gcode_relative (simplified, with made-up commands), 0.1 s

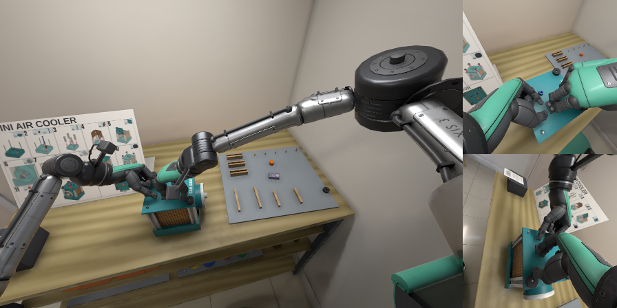R 427 62 169, 1 0 -100, 55 84 0, 27, tips 14 28 124, 24 70 125, 6 70 125, -10 40 66, -22 40 59. L 460 122 167, -36 -53 -77, -93 26 25, 5, tips 15 -32 124, 16 -60 125, 6 -44 74, -10 -40 66, -22 -39 59. Base. Head -14 41. Camera 87 -20 618, 72 -18 -67, -23 -97 0

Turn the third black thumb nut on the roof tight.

T1 G91 G1 X1.7 Y-1.5 Z0.1 A0.0 B0.0 C0.0 S34.9
T1 M100 (thumb) 0.2 -1.2 0.0
T2 G91 G1 X0.0 Y0.0 Z0.0 A0.0 B0.0 C0.0 S20.9
